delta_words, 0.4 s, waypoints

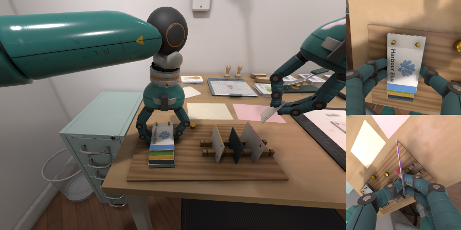R 223 150 255, -23 95 20, 70 30 -65, 0, tips 0 -9 145, 12 6 147, -12 8 147. L -27 260 281, -7 100 -1, 100 7 6, 54, tips 0 36 145, 12 -35 147, -12 -36 147. Base. Head -1 35. Camera 286, 0 57 82, 100 0 0

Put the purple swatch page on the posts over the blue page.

R left 27 up 11 away 49 tipnear 15 cw 37 tipleft 20t500504498i500496498m500497499 L up 11 tipaway 1 cw 1 open 9t500505500i500495500m500495500 B500500500
